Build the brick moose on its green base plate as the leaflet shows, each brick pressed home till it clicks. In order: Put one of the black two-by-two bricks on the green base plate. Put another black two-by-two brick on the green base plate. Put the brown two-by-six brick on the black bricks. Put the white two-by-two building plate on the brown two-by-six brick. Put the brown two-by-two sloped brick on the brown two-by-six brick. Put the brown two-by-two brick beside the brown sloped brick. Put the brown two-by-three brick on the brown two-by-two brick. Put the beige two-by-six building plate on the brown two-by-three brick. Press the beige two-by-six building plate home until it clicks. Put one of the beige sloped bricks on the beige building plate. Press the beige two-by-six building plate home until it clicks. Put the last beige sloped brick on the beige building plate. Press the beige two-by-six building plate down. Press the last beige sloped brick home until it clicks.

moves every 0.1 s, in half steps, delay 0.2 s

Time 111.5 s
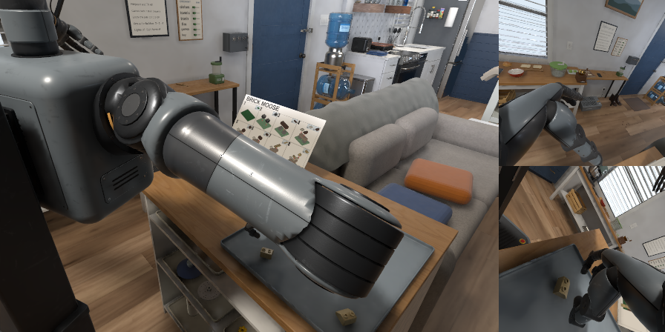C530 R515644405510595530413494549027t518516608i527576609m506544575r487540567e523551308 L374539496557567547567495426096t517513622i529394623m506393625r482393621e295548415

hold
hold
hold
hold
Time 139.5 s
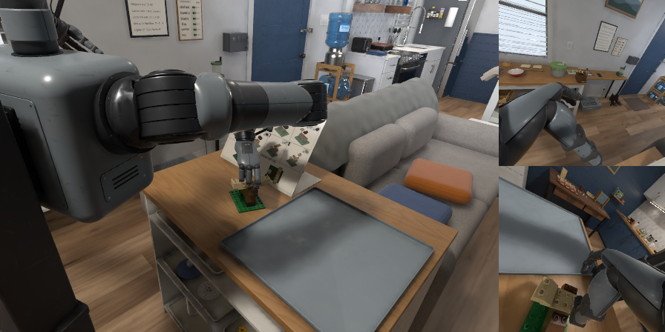C530 R502630453500600500513500401027t517516608i527576609m506544575r487540567e527547404 L374539496557567547567495426096t517513622i529394623m506393625r482393621e295548415

R500518500
R500516500
R500518498
R500522498
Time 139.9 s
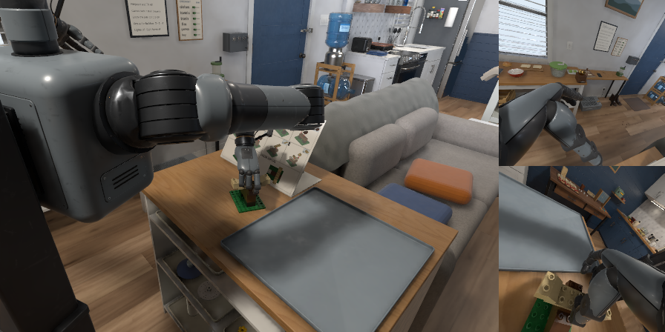C530 R502633453500600500513500401026t517517607i527576609m506544575r487540567e527549404 L374539496557567547567495426096t517513622i529394623m506393625r482393621e295548415

hold
hold
Rt500498502
Rt500497502
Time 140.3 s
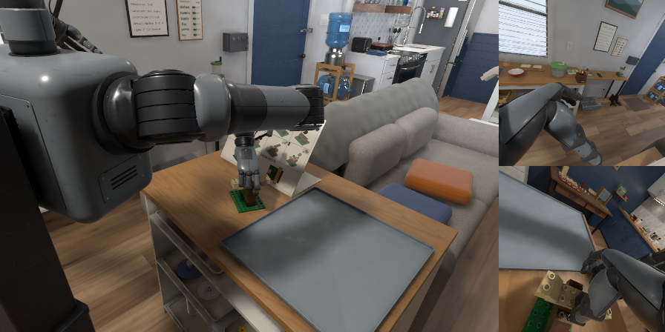C530 R502633453500600502513502401025t517518607i527576609m506544575r487540567e527549404 L374539495557567548567495426096t517513622i529394623m506393625r482393621e295548415

hold
Rt500496502
hold
R502524496
R500528498
Rt501496503
hold
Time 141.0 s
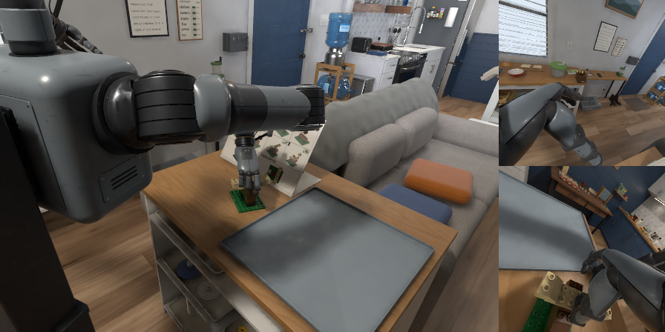C530 R502633453500600503513503401026t517517607i527576609m506544575r487540567e527549403 L374539495557567548567495426096t517513622i529394623m506393625r482393621e295548415

hold
R502518498
R502508498t500495503e493498511
R500492498
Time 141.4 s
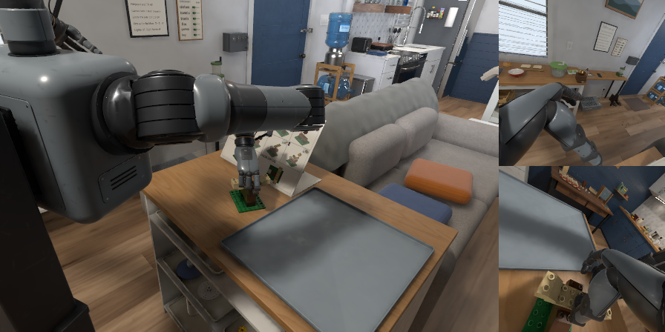C530 R502633453500600504513504401026t517517607i527576609m506544575r487540567e527549403 L373539495557567548567495426096t517513622i529394623m506393625r482393621e295548415

R502476500
R505466508t500499501
R511470513t500502499
R520484524t500503498
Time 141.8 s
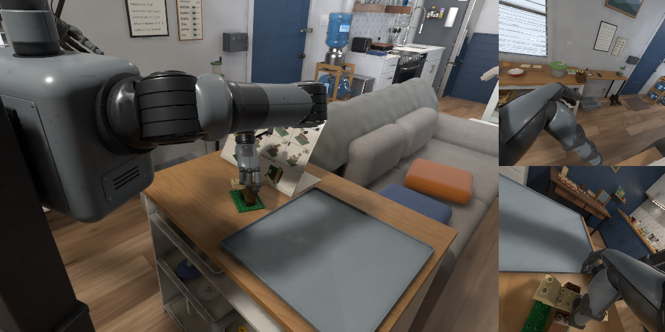C530 R502630453499600501513501401031t517513610i527576609m506544575r487540567e528547404 L374539496557567547567495426096t517513622i529394623m506393625r482393621e295548415

R528496535t500503498
R530504537
R527510531
R516518521
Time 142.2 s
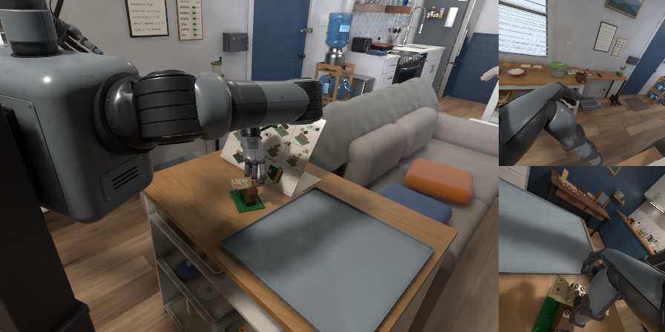C530 R507627459499600500513500401027t517516608i527576609m506544575r487540567e526546406 L374539496557567547567495426096t517513622i529394623m506393625r482393621e295548415

R507526507
R502524502
R502518500
R500512500
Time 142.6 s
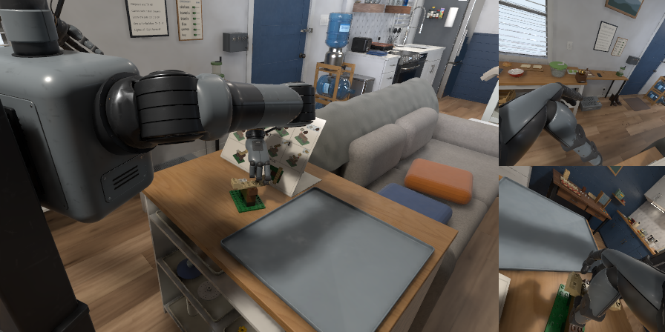C530 R510632463499600500513500401027t517516608i527576609m506544575r487540567e523550409 L374539496557567547567495426096t517513622i529394623m506393625r482393621e295548415

hold
hold
Rt500503500i500497500
Rt500505500i500495500
Ri500495500
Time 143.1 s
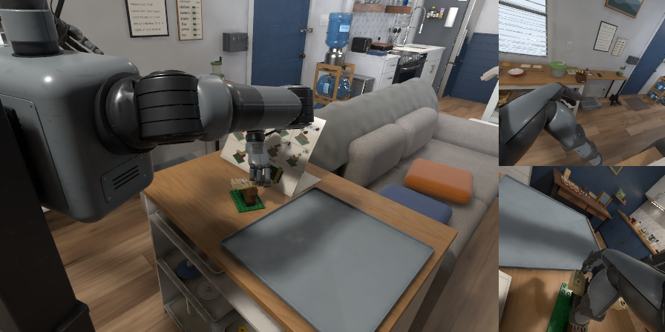C530 R510633463500600500513500401027t517517608i527576609m506544575r487540567e522551409 L374539496557567547567495426096t517513622i529394623m506393625r482393621e295548415

Rt500504500i500495500
Ri500495500
Rt500502500i500495500
Rt500502500i500495500
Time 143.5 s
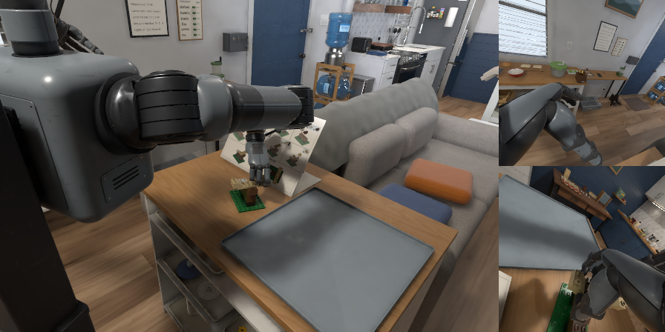C530 R510633463500600500513500401018t517522608i526569609m506544575r487540567e522551409 L374539496557567547567495426096t517513622i529394623m506393625r482393621e295548415

Rt500500499i500499500
Rt500501499i500498498m500500499r500500499
Rt500504498i499495497m500500497r500500497
Rt501506499i500493497
Rm500500497r500500497
